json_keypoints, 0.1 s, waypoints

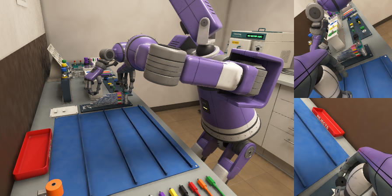R 482 -399 102, 1 0 -100, 92 40 1, 18, tips 15 30 124, 24 63 125, 7 63 125, -10 43 56. L 351 -197 177, 0 0 -100, -25 97 0, 31, tips 15 -24 125, 24 -70 126, 7 -70 126, -10 -41 66. Base. Camera 596 607 462, -37 -85 -37, -92 39 3
{"right": {"points": [481.5, -399.4, 221.7, 464.6, -406.9, 101.6, 499.7, -391.6, 101.8], "thumb": [15.2, 29.6, 123.9], "index": [23.6, 62.7, 125.1], "middle": [6.5, 63.2, 125.1], "ring": [-10.0, 42.8, 55.7]}, "left": {"points": [350.9, -197.4, 296.8, 344.5, -172.3, 176.9, 357.5, -221.9, 176.8], "thumb": [15.3, -23.8, 124.6], "index": [24.0, -70.0, 125.6], "middle": [6.5, -70.1, 125.5], "ring": [-9.9, -40.6, 65.7]}, "base": [0.0, 0.0, 0.000]}

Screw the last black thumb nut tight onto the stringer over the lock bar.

{"right": {"points": [391.4, -399.3, 254.5, 381.9, -406.6, 134.5, 399.9, -391.1, 134.5], "thumb": [16.3, 39.7, 121.1], "index": [23.0, 57.5, 123.4], "middle": [6.4, 58.2, 123.3], "ring": [-9.9, 41.9, 56.3]}, "left": {"points": [349.9, -198.0, 296.3, 344.1, -172.9, 176.3, 357.1, -222.9, 176.4], "thumb": [15.2, -23.9, 124.6], "index": [23.9, -70.1, 125.7], "middle": [6.5, -70.5, 125.5], "ring": [-9.9, -40.6, 65.8]}, "base": [0.1, 0.8, 0.000]}
